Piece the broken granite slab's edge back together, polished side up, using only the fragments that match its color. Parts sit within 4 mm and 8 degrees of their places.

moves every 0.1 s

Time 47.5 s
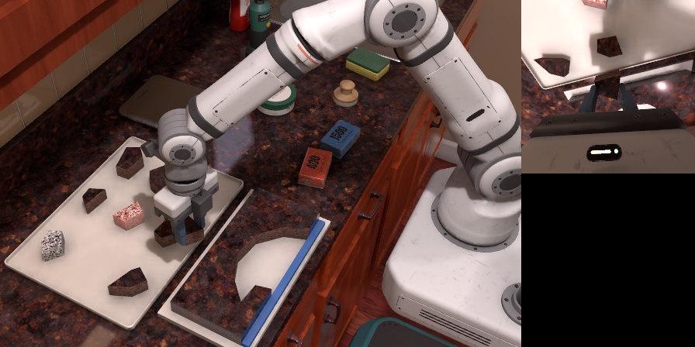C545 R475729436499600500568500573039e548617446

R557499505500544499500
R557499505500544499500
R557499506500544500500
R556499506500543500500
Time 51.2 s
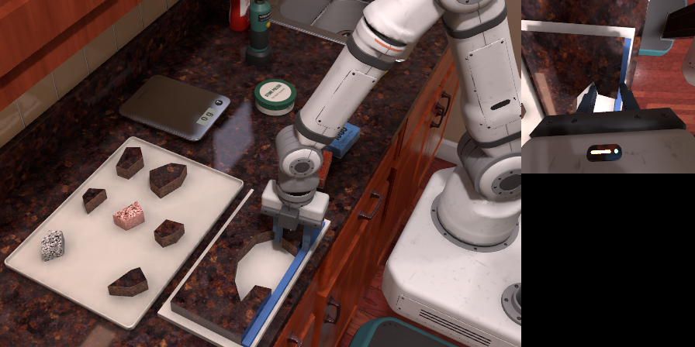C545 R518741441500600498594500466043e568605449

R500489500
R500488500
R500490500
hold
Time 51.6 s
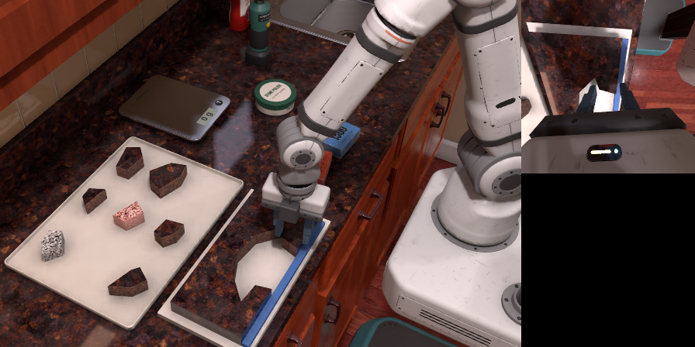C545 R519737441500600498594500466043e572603449

hold
hold
R497497502500500500516
R491493506
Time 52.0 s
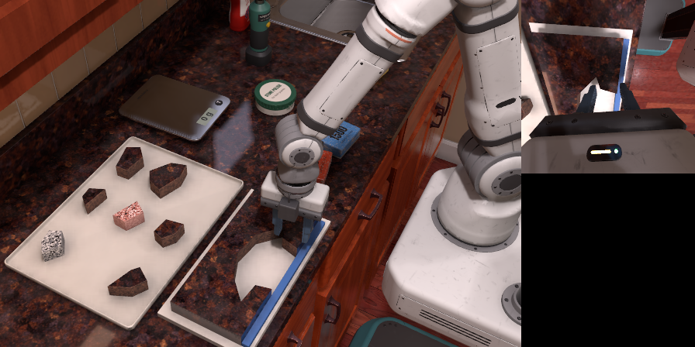C545 R518737441500600498594500466043e573603449

R479490514500499500500
R466491522500498500500
R456495529500498500500
R450498533500498500500
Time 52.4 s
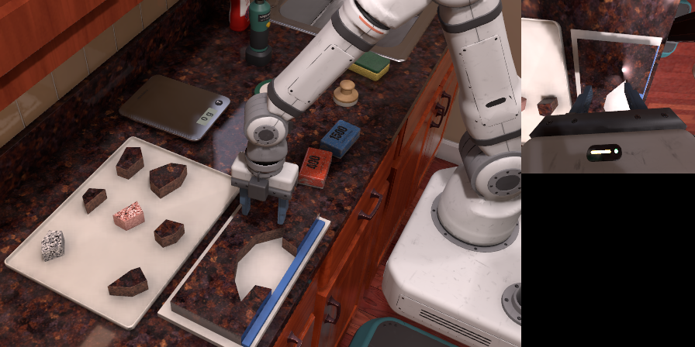C545 R502733452500600498595499468059e567605453

R447500535500498500500
R446500535501498501500
R447501535501498501500
R447500535501498501500
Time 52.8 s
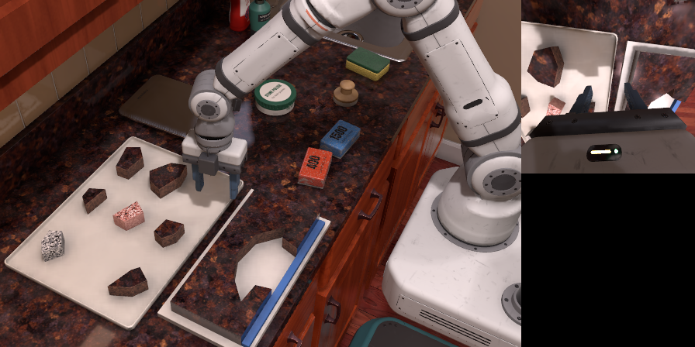C545 R480733467500600499596500471059e552613459

R447500535500498501500
R447500535500498500500
R447501535501497500500
R447501535501497501500
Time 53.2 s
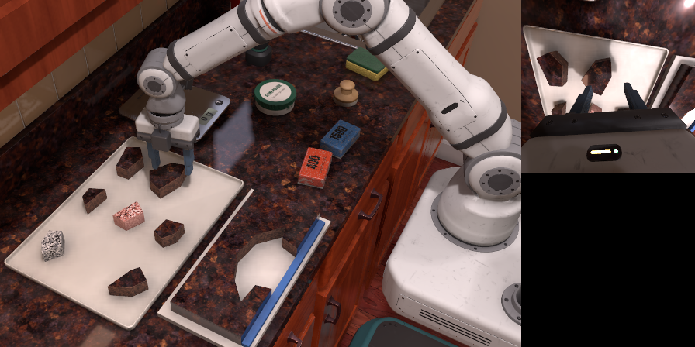C545 R457733482500600499597500475059e537626467

R448501534
R451501532501498501500
R461506525
R474511517
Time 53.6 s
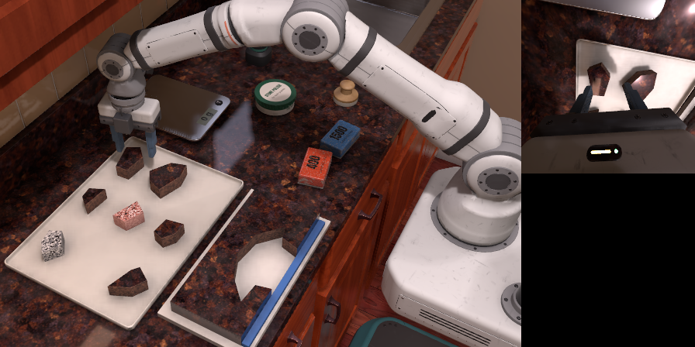C545 R438735494500600500597500477059e525644474

R487510509
R495506503
R499503500
hold
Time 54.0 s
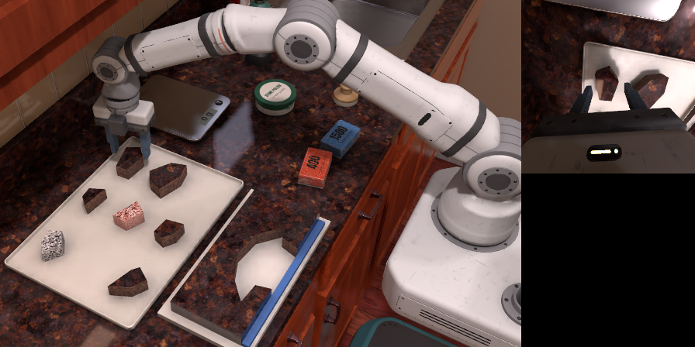C545 R436738496499600500597501477059e522649475

hold
hold
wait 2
R500502499
R500506499
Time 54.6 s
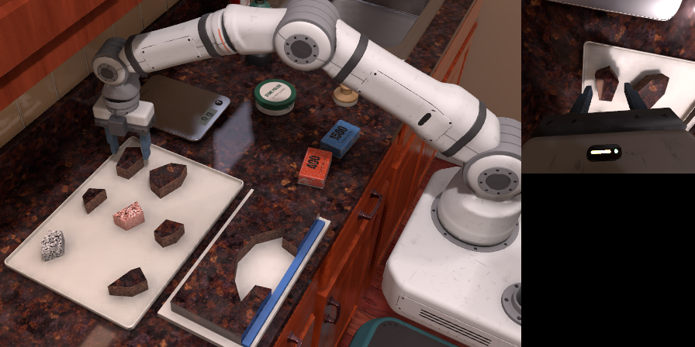C545 R436738496499600500597501477059e522649475

R500510500
R500512500
R500510500
R500507500
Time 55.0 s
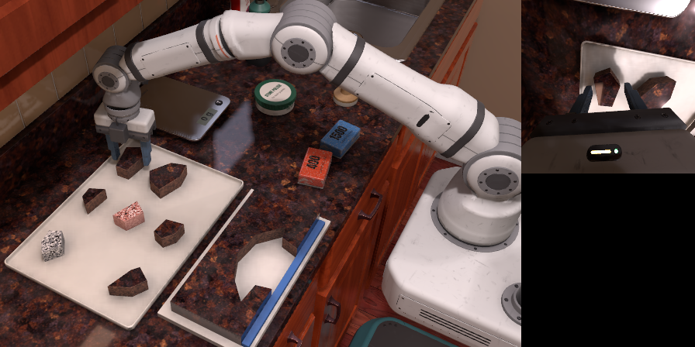C545 R436743496499600500597501477059e521651476

R500504500
hold
hold
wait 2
R500499500499500500460
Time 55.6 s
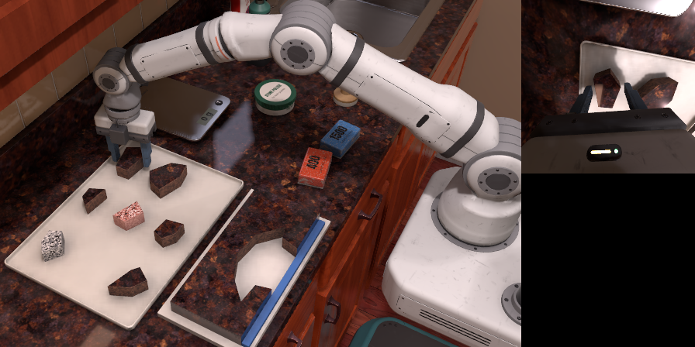C545 R436744496499600500597501477059e521652476

R500499500499500500460
R500500500500500500460
hold
R501500500500500500460
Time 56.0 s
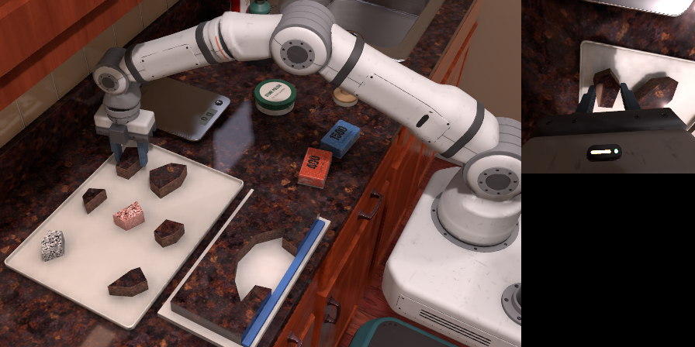C545 R436743496499600499597501477045e520652476

R501499500500500500490
R501499500500500500490
R500496500500500500490
R500491500
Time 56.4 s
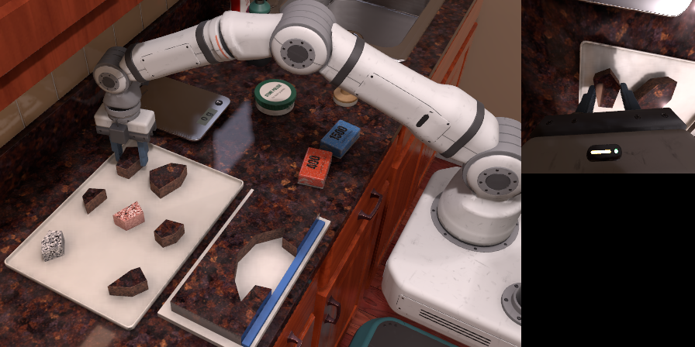C545 R436743496499600499597500477044e521651476

R500480500500499500500
R502471498500498500500
R507469493500492500500
R513474486500485500500
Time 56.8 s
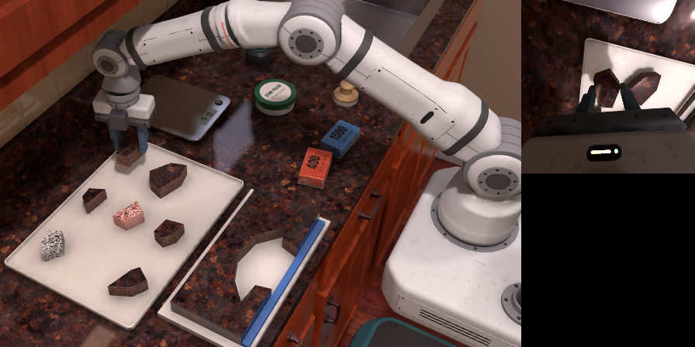C545 R437733495499600499598501482044e523646475

R522484477500475500500
R530493469500466501500
R534497465500462500500
R535498464499460500500
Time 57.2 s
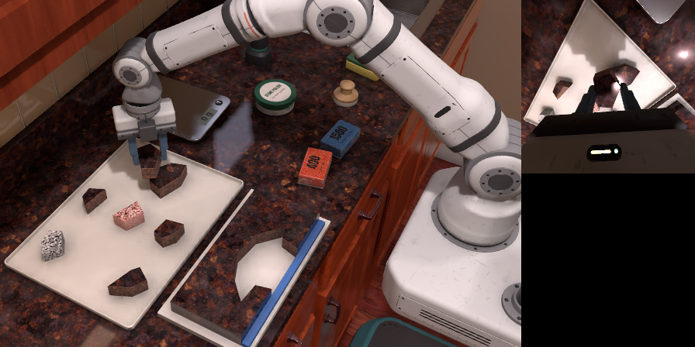C545 R450729481499600500594501535044e532632468

R535499464499459500500
R536499464500460500500
R536498464500460500500
R535499464500459500500
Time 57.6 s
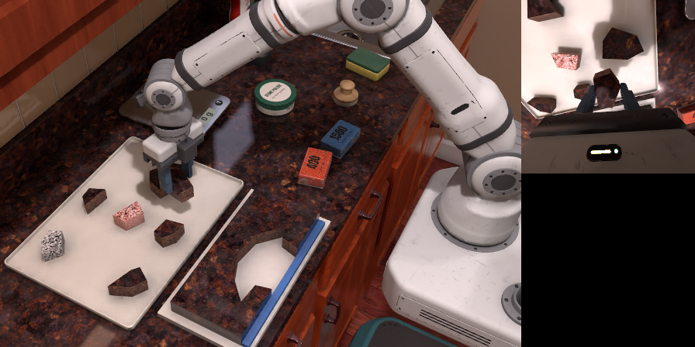C545 R465729465499600499557501582044e542621460

R535499464500459500500
R535499464500460499500
R535498464500460499500
R535499465499459500500
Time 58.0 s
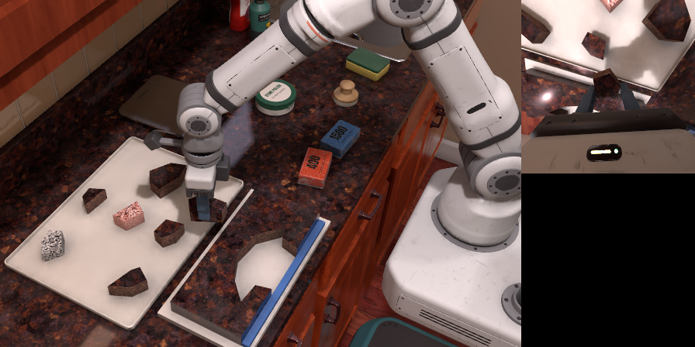C545 R480729450500600500501500600044e552613453

R535499465499459500500
R535499464500460500500
R535499464500460500500
R535499465500460500500
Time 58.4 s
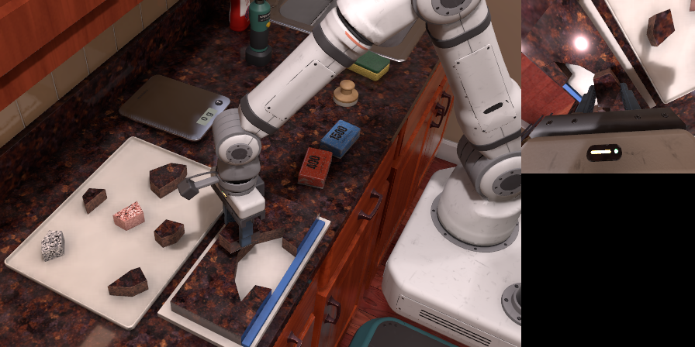C545 R495729434499600500444500583044e561608447

R533499467500462500500
R529500470500466500500
R521504478500475500500
R513508487500485500500
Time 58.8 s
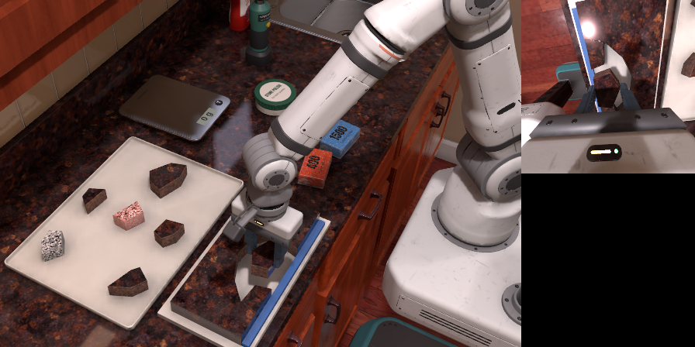C545 R506731423499600500414499550044e568605442

R505509494499493500500
R501507498
R500503500500500500500
hold
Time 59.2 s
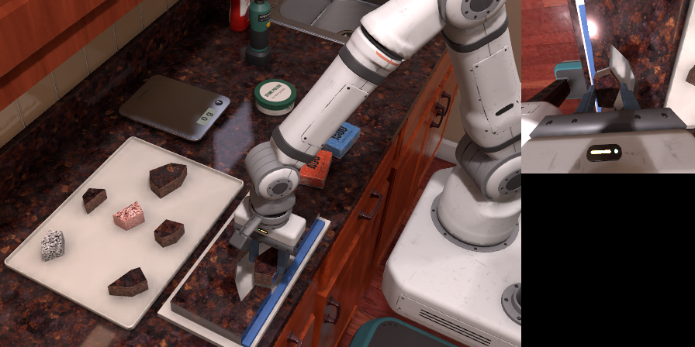C545 R507733422499600500412499547044e567606441

hold
R501502501
R501505501501501499500
R500507501
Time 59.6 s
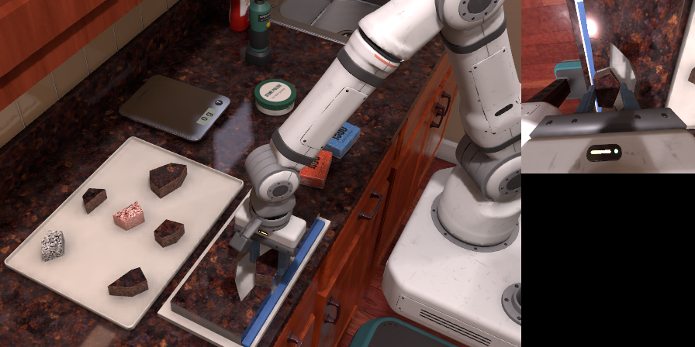C545 R507735422500600501412499548044e566606441

R500509500
R501511500
R501512500
R500510500
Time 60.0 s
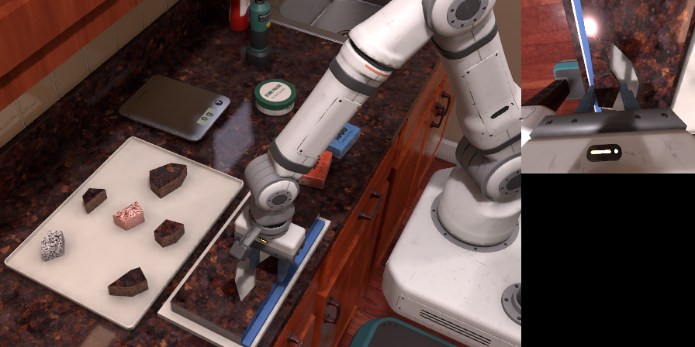C545 R507740422500600501412500548044e563608440

R500508499
R501505499
hold
R501500500
R501500500500500500500
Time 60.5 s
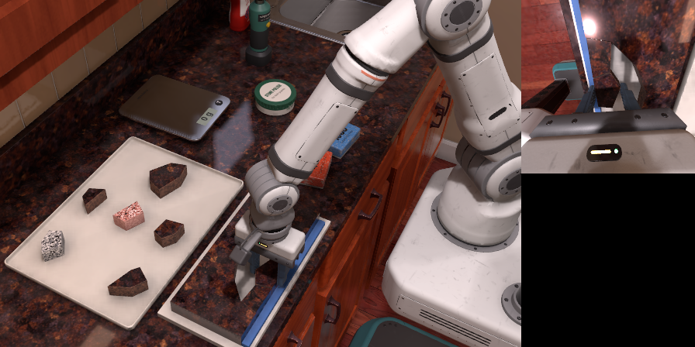C545 R507742422499600501412499548044e561609439

hold
hold
R501500500500500500516
hold
hold
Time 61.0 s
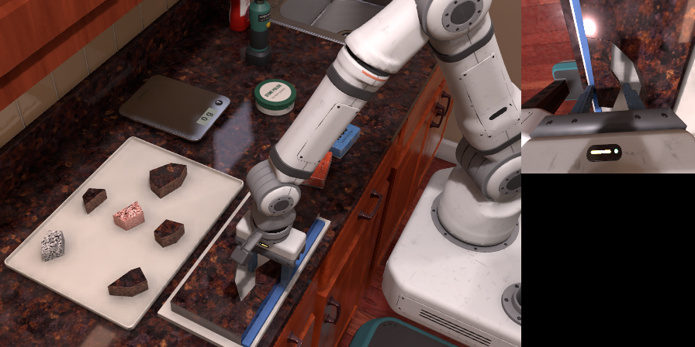C545 R508742422499600501412499548060e561609439

hold
hold
hold
R500498500
R500494500
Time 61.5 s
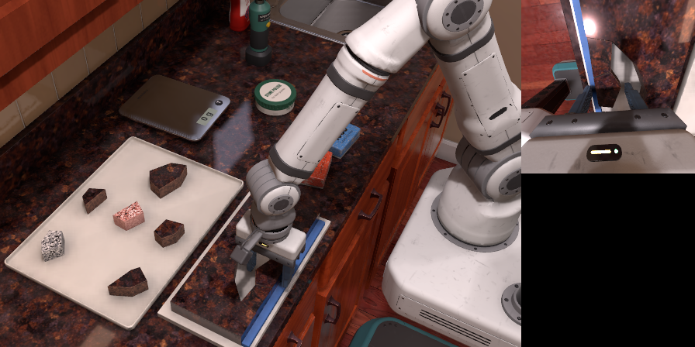C545 R508742422499600501412499548060e561609439

R500487500
R500479500
R496480502500504500500
R488487506500510500500
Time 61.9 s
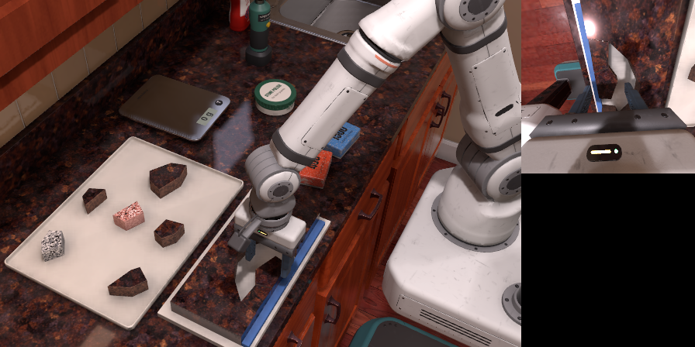C545 R507734422499600501413499550060e566607441

R477495512500519499500
R466498518500529500500
R459500522500535500500
R455500524500538500500
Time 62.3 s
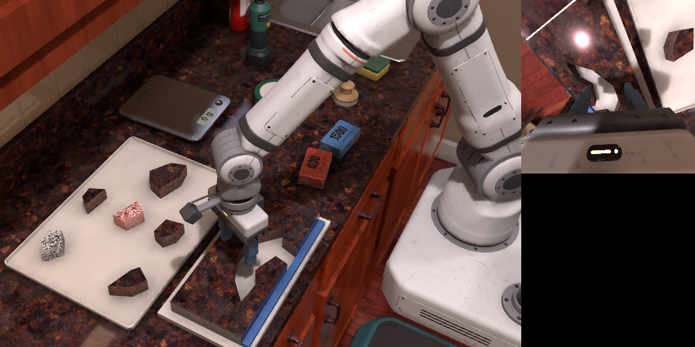C545 R494733429500600501439499579060e559610443

R454501524500539500500
R454500524500540501500
R455500524501539501500
R456501523501538500500
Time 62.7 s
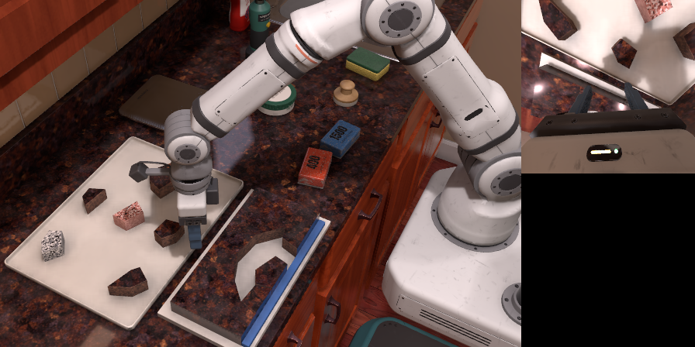C545 R472733441500600501500499600060e547617448

R462504519500533500500
R472509515500524501500
R483511509500515501500
R493509503500507501500
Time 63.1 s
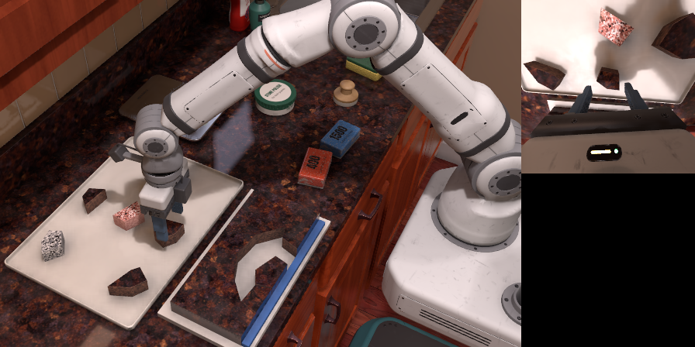C545 R461737446500600500531500595060e538625451

R498505501
hold
hold
hold
R500503499
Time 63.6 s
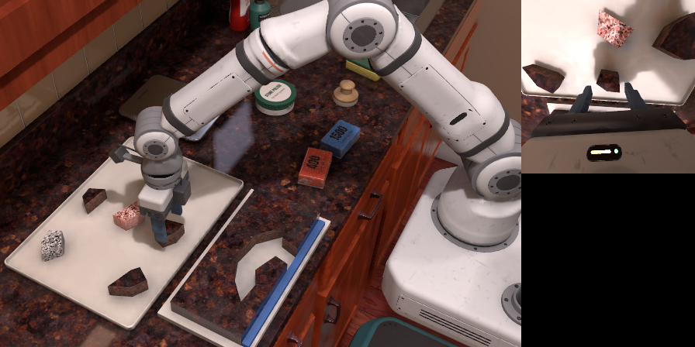C545 R461738447499600500532500595060e537626451

R499506500
R499510500
R500512500
R501511500
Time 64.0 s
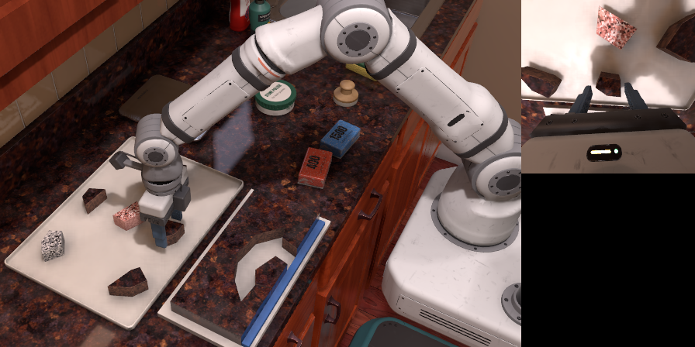C545 R461742447500600500532500595060e535627451

R500508500
R500504500
hold
hold
hold
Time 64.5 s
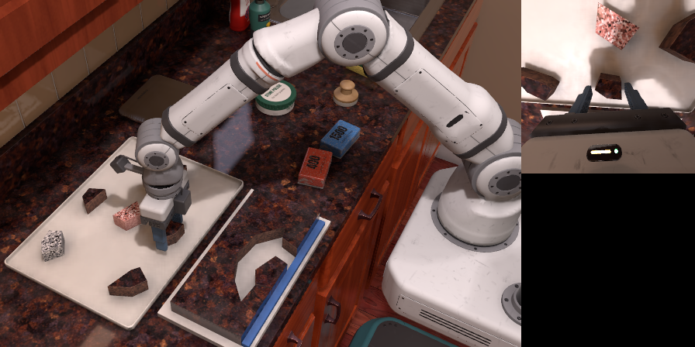C545 R461744447499600500531500595060e534628451

hold
R500500500500500500460
R500500500500500500460
R500500500500500500460
R500499500500500500460
R500499500500500500460
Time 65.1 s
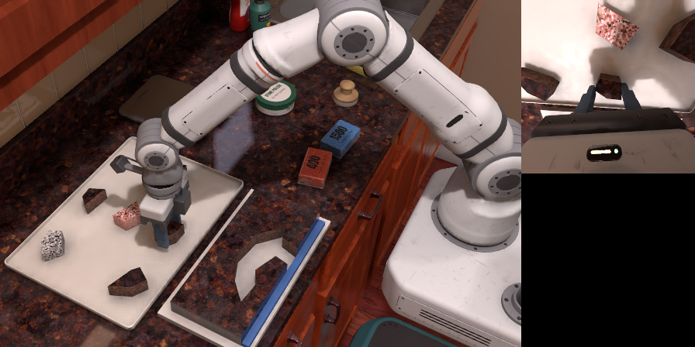C545 R460744447499600500531500595047e534628451

R500499500500500500490
R500498500500500500490
R500494500500500501490
R500486500
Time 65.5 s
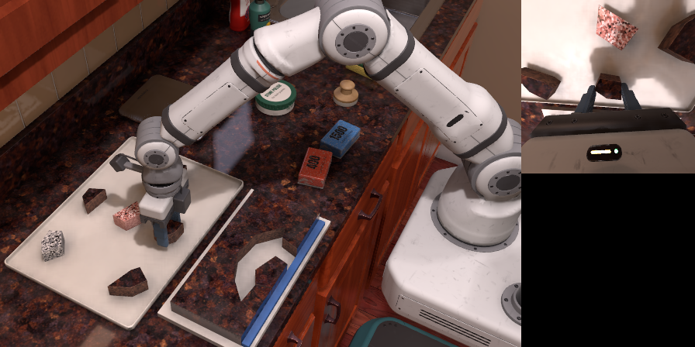C545 R460742447499600500531500595046e535628451

R501475500500500500500
R505470499500504499500
R512471497500511500500
R523479494500521500500
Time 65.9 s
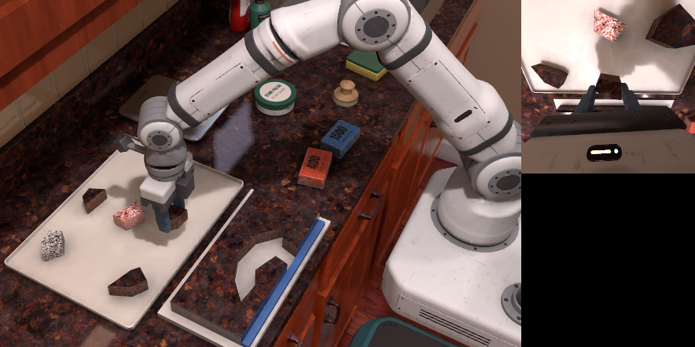C545 R464731446499600500542501591046e541622451

R534488491500531500500
R541496490500538500500
R543499490500541500500
R544499490500542500500
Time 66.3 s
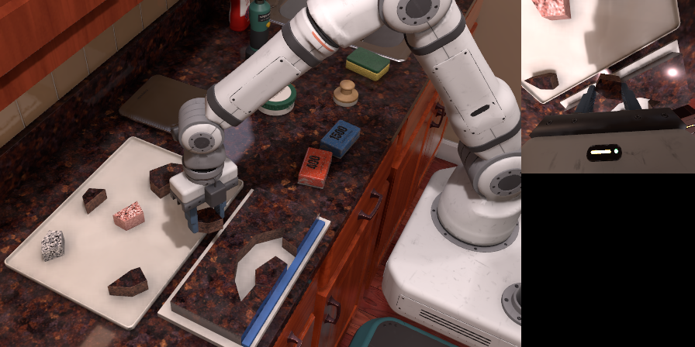C545 R481729442498600500584501554046e552613449

R545499489500543499500
R545499489500543499500
R544499489499543500500
R543499490499541500500
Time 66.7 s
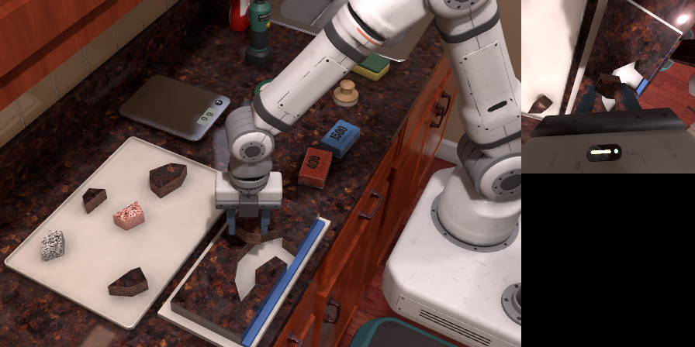C545 R500729437498600500600502494046e565606448

R541500491500539499500
R533503492500531499500
R521507495500521499500
R511509497500512500500
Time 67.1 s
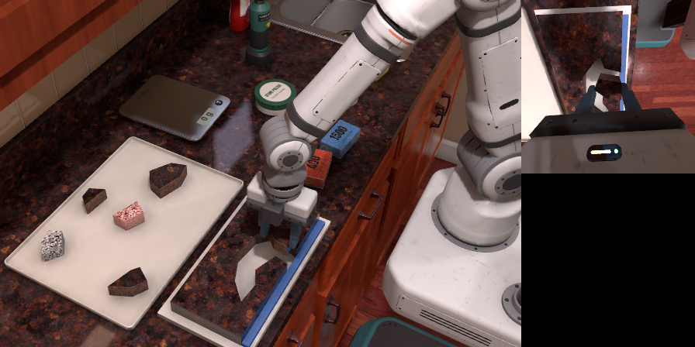C545 R512731434499600500589500455046e573603447

R504508499
R501505500
hold
hold
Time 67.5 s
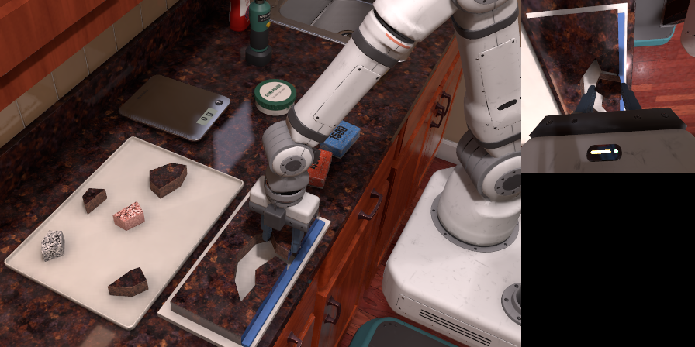C545 R513733434499600500588501453046e572603447

hold
R500502500
R500506501499500500500
R500509501
R500510500
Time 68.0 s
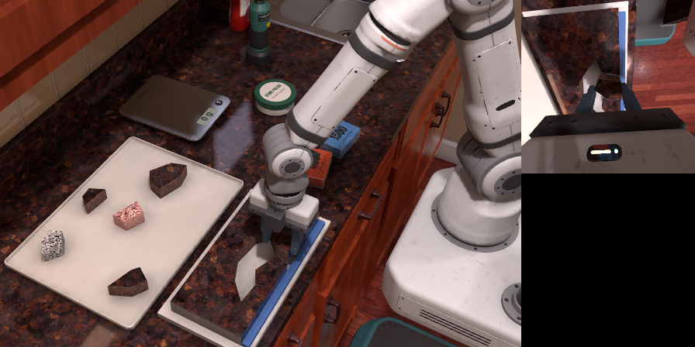C545 R513735434499600499588500453046e570604446

R500511500
R500511500
R500510500
R501508499
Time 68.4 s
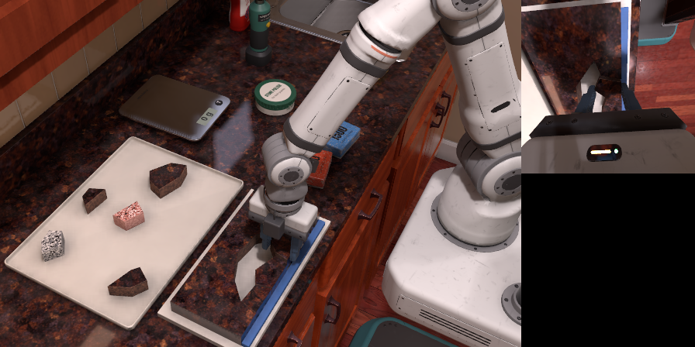C545 R513740434499600499589500453046e566606446

R501505498
R501503499
hold
hold
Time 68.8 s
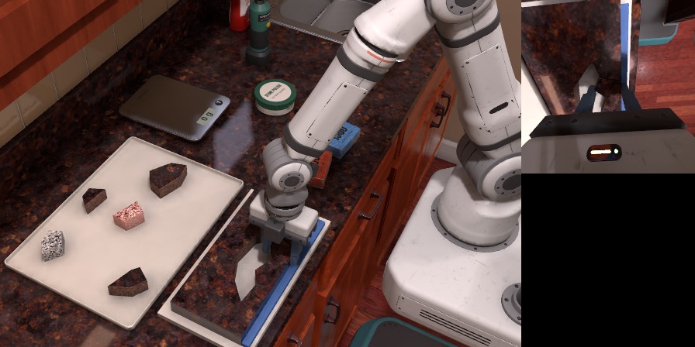C545 R513742433499600499588500453046e565607445

hold
R501500500500500500515
hold
hold
hold
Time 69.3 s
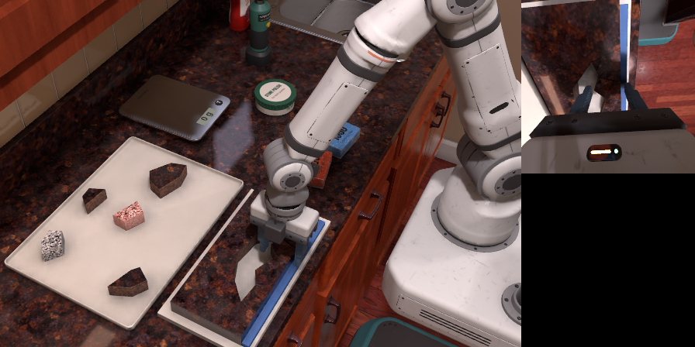C545 R513742433499600499588500453061e565607445

hold
hold
R500497500
R500493500
R499487500
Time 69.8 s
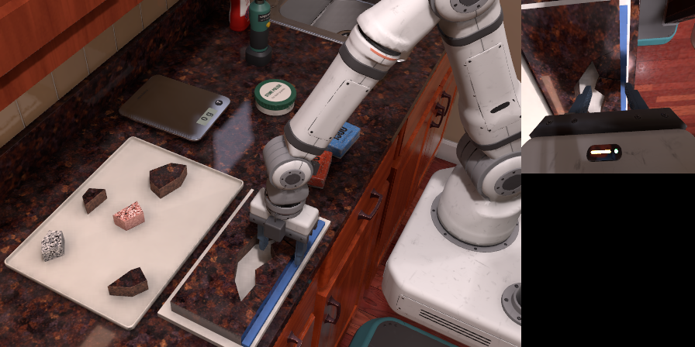C545 R513740433499600499588500453061e566606445

R499480500
R494479502500499500500
R486486506500496500500
R472494511500492500500
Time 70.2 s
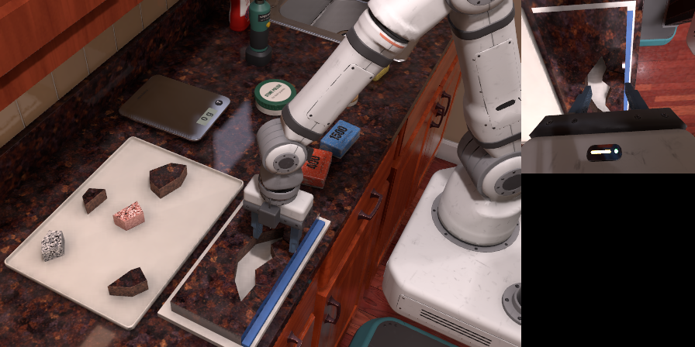C545 R509733435499600499590501457061e570604447

R458499516500488500500
R449500520500486500500
R446500522500485500500
R445500522501484500500
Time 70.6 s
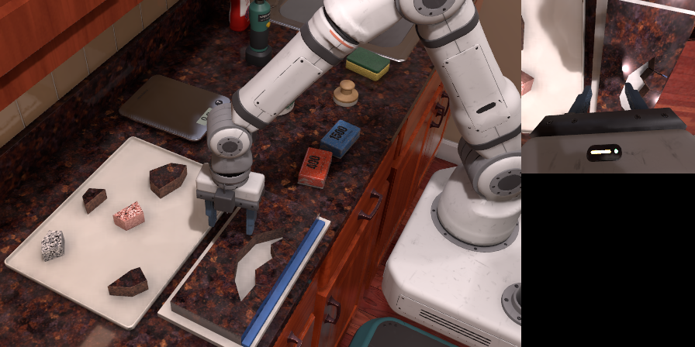C545 R490733443499600499597500474061e557610450

R444500522501484500500
R444501522500484501500
R444501522500484501500
R444500522500484501500
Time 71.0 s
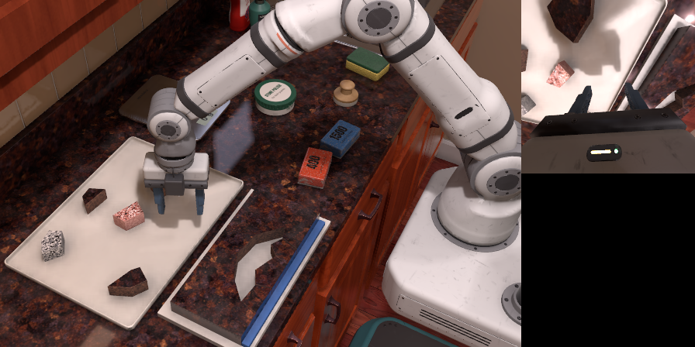C545 R466733452500600499600500498061e542621454

R444500522500485501500
R444500522500485501500
R444500523501484500500
R445500522501484500500
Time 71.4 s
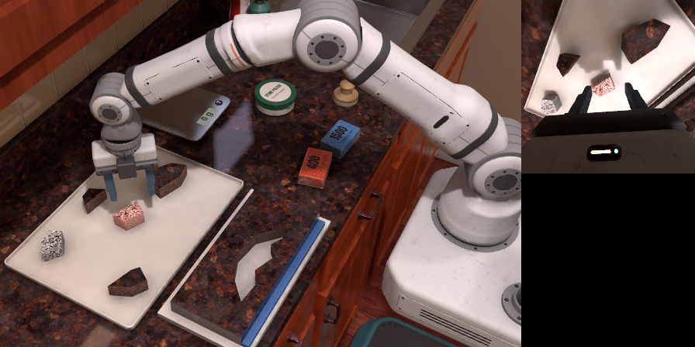C545 R442733462500600499598500521061e527637458

R445501521500485501500
R453504518500487501500
R465509513500490501500
R479510508500494501500
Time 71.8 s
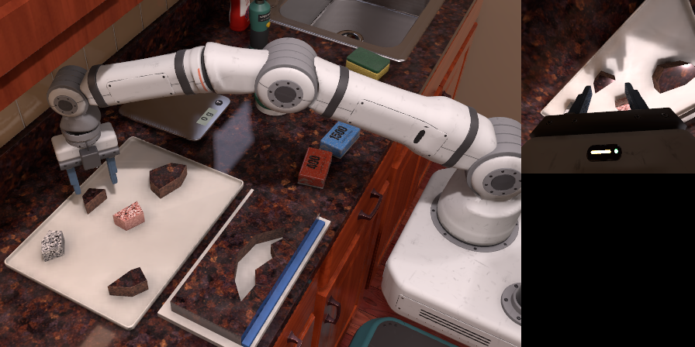C545 R423735470501600500592500540061e514661462

R490508504
R497504501
hold
hold
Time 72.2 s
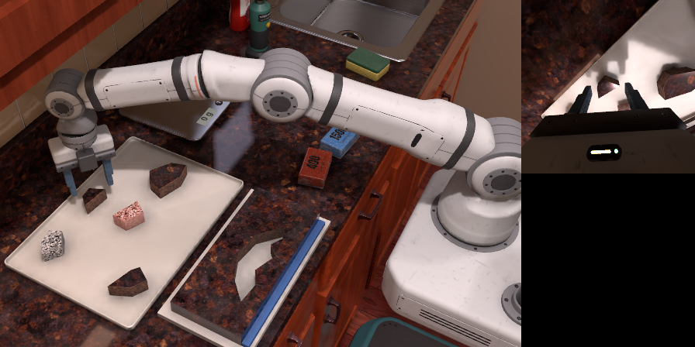C545 R420737471500600500591500542061e512666463

hold
hold
R500502500
R501504500501500501500
R501506500
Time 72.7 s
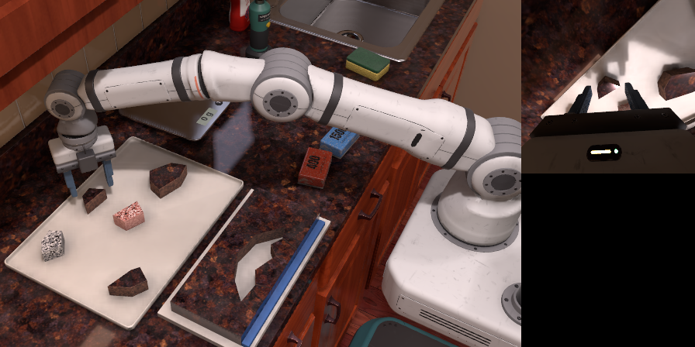C545 R420738471499600500591501542061e512666463

R501507499
R500508500
R500506500
hold
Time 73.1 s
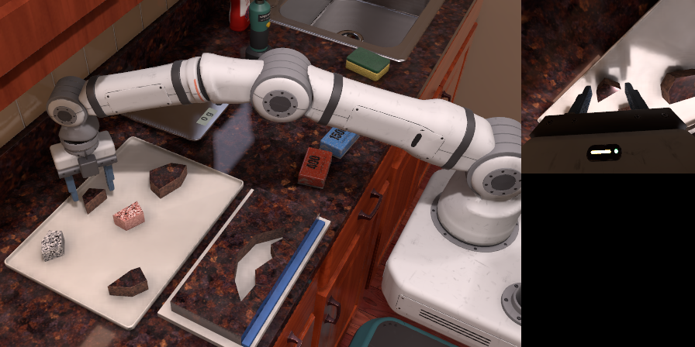C545 R420741471499600501591501542061e512666463

hold
hold
hold
R500499500500500500460
R500499500500500500460
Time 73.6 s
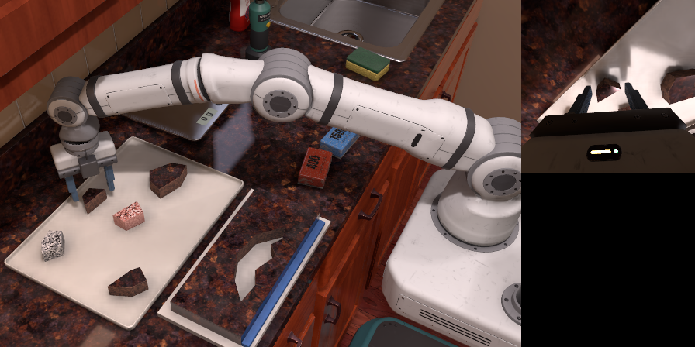C545 R420741471499600501591501542058e512666463

R500500500500500500460
R500500500500500500460
R500500500500500500460
R501500500500500500490
